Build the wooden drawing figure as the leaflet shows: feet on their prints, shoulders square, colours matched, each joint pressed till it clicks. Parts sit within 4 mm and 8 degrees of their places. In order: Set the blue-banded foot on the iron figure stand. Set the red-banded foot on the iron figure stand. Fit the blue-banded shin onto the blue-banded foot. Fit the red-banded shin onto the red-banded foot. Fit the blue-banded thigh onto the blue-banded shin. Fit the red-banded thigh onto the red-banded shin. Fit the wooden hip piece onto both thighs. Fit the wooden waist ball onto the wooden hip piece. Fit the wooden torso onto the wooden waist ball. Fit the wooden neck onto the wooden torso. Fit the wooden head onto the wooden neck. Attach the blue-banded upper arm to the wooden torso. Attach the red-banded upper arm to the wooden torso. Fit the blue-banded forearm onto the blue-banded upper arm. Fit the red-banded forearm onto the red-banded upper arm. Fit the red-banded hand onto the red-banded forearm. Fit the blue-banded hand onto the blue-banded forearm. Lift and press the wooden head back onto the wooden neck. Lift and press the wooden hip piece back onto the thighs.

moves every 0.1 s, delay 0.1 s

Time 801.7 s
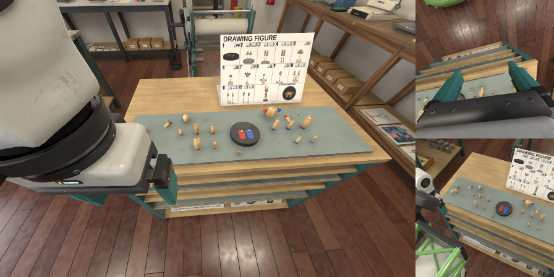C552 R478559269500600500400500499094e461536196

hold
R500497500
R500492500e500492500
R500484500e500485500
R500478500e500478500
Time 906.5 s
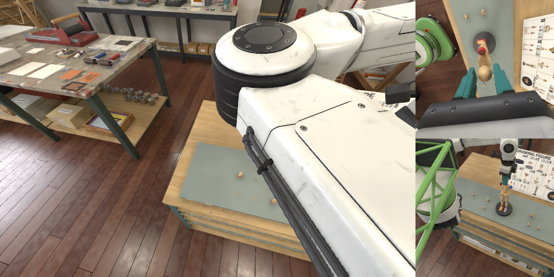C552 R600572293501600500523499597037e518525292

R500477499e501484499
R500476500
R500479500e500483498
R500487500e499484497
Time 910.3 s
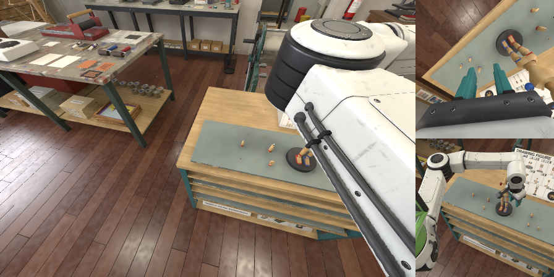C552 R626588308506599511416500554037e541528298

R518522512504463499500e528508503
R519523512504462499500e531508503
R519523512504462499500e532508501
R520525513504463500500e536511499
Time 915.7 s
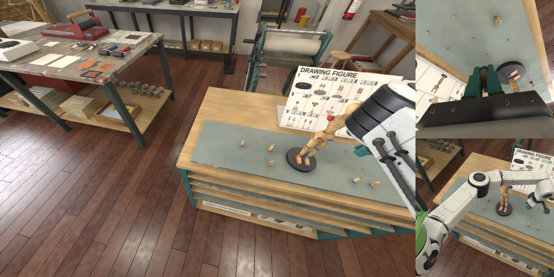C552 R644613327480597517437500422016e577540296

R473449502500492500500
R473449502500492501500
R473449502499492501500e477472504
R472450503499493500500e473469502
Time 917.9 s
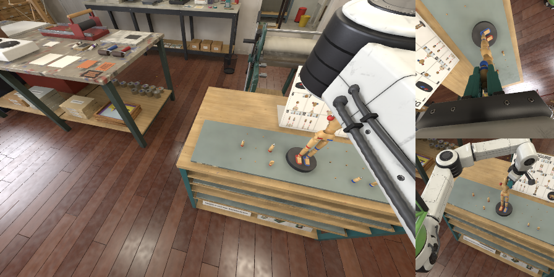C552 R614578331476596513453500412016e550522299

R500504499
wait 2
R500500500
R500499499
R500498499
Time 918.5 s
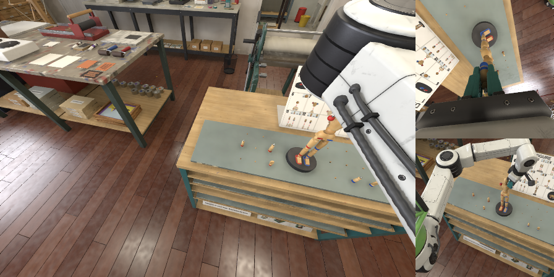C552 R614579331476596513453500412016e549522299

hold
hold
R501499499499500500522
hold
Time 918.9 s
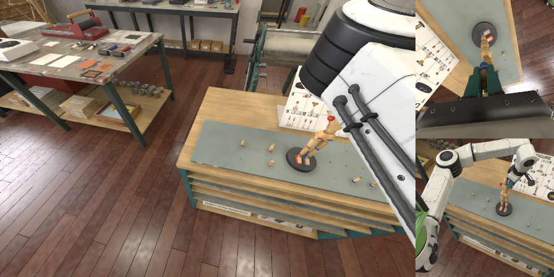C552 R614579330476596512453500412016e549522299

hold
R500499500
hold
hold
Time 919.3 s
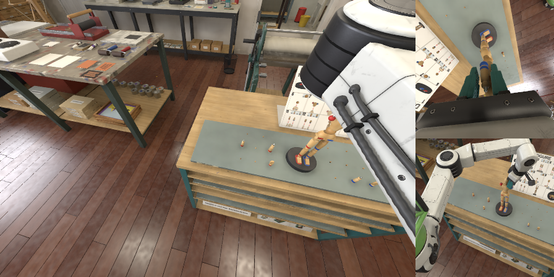C552 R615578330476596512452499412036e550522299

hold
hold
R500498500
R500492500
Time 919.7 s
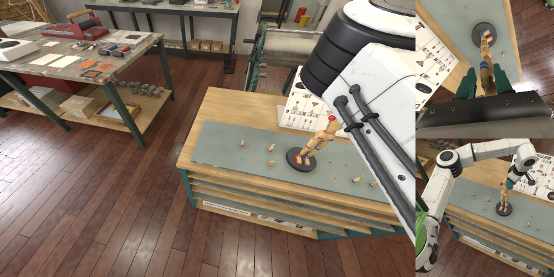C552 R615578330476596512452499412038e550522299

R500483499
R499473499e499474496
R498466501500501500500e500469495
R493468505500506499500e492476495
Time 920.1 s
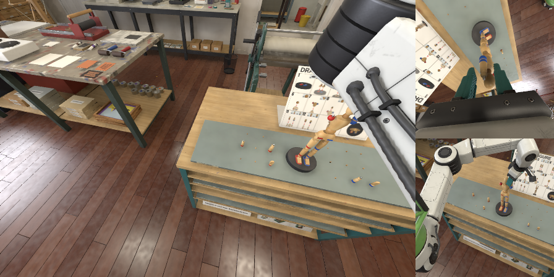C552 R614568331477596512452499412038e550513297

R485478510499514499500e483487496
R476489516499524498500e470495496
R472498520498532497500e463503496
R472508520497536498500e463510496
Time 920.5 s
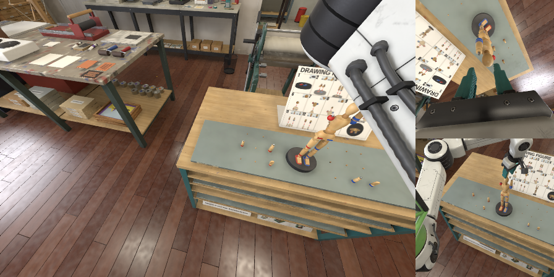C552 R605562337484597517426500432038e538511296

R476515517497537498500e466515496
R480522513497537498500e471519497
R483524511497537499500
R486527509496538500500
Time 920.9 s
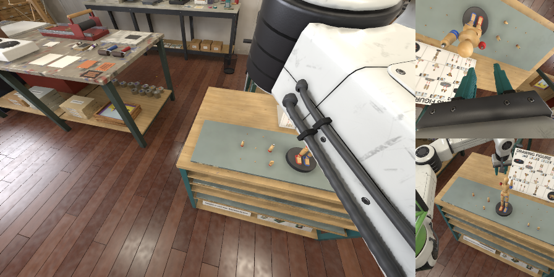C552 R596571343496598517402500480038e526518294

R487528508496538500500
R487528506496537500500
R488528504496537501500
R489529502497537501500
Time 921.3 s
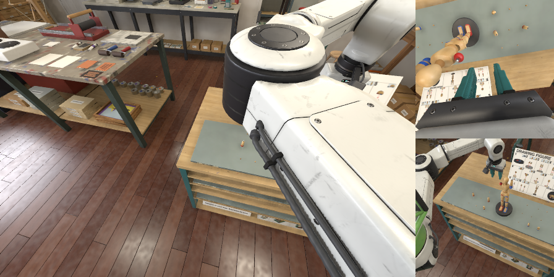C552 R591583346504599511406500535038e520529293

R490529501497538502500
R489529500497538503500e498515499
R488530499498537503500e498513499
R487533498498537503500e497515498
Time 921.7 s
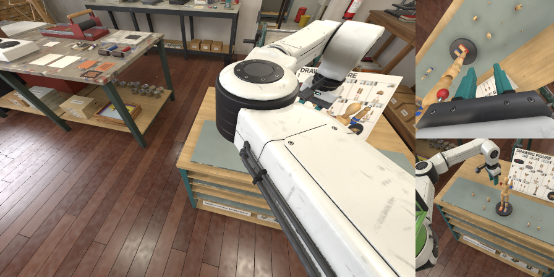C552 R586596346505600504439500579038e519537292

R487536498498537503500e498516498
R486541497499536503500
R485545497500532503500
R487548497500523502500
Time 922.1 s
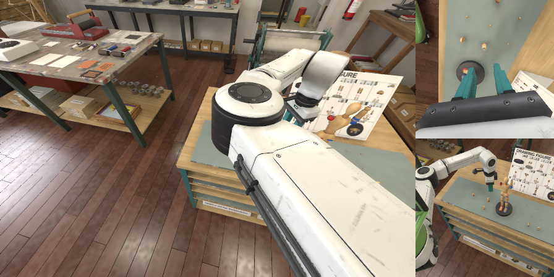C552 R580613345501600500486500599038e517545291

R490545498500513502500
R494536499500505501500e502516497
R498524499
R499512500
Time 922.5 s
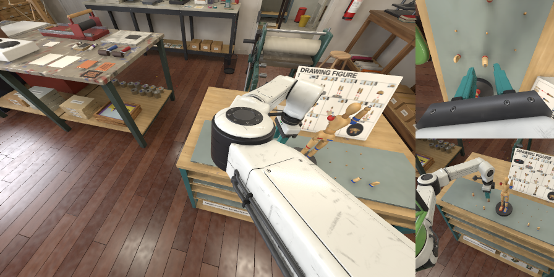C552 R577629344500600500498500600038e518553290

hold
hold
R501499499
R501500499
R500507500
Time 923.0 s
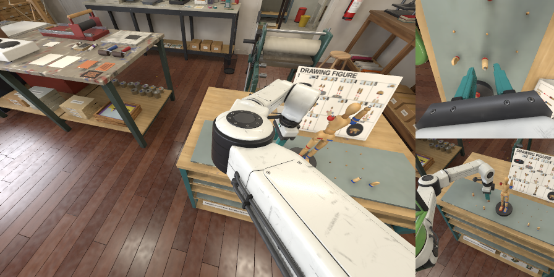C552 R577630344500600500498500600038e518554290

R500515500
R500521499
R500522500
R500522500
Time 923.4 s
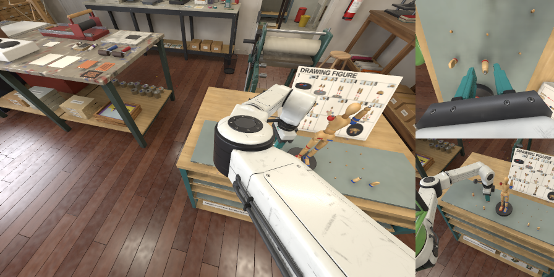C552 R577637344500600500498500600038e520558289

R500518500
R500514500
R500509500
hold
